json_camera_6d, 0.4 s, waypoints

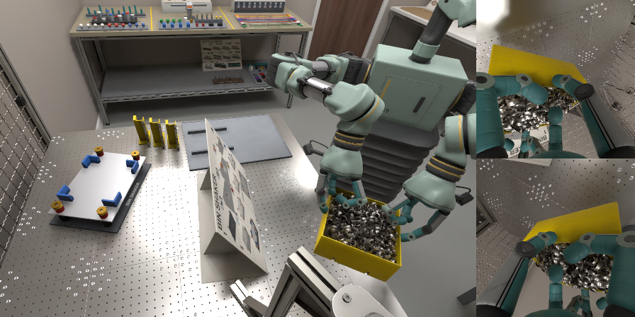R 214 114 624, -16 94 31, 96 7 26, 13, tips 0 -6 150, 17 10 108, -16 10 108. L 361 166 581, -30 89 35, 56 46 -69, 12, tips 0 3 148, 17 -9 108, -16 -10 108. Base. Camera 767, 6 -72 -69
{"right": {"position": [0.214, 0.114, 0.624], "rotation": [-0.221, -0.343, 0.913, 0.963, 0.075, 0.261], "gripper": 0.013, "thumb": [0.000, -0.006, 0.150], "index": [0.017, 0.010, 0.108], "middle": [-0.016, 0.010, 0.108]}, "left": {"position": [0.361, 0.166, 0.581], "rotation": [0.775, 0.010, 0.632, 0.558, 0.460, -0.691], "gripper": 0.012, "thumb": [0.000, 0.003, 0.148], "index": [0.017, -0.009, 0.108], "middle": [-0.016, -0.010, 0.108]}, "base": [0.000, 0.000, 0.000]}

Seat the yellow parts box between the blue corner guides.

{"right": {"position": [0.229, 0.107, 0.619], "rotation": [-0.242, -0.323, 0.915, 0.960, 0.055, 0.274], "gripper": 0.025, "thumb": [0.000, 0.023, 0.128], "index": [0.016, 0.010, 0.108], "middle": [-0.016, 0.010, 0.108]}, "left": {"position": [0.352, 0.151, 0.584], "rotation": [0.779, 0.036, 0.626, 0.539, 0.471, -0.698], "gripper": 0.026, "thumb": [0.000, -0.025, 0.128], "index": [0.017, -0.009, 0.108], "middle": [-0.017, -0.010, 0.108]}, "base": [-0.046, -0.032, 0.011]}
